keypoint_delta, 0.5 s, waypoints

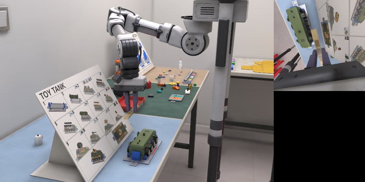R -16 396 1117, 6 100 -1, -95 6 31, 16. Base. Camera 520, 0 28 96, 100 -1 0

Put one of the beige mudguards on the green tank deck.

R508536415498500498506500496 B500500500
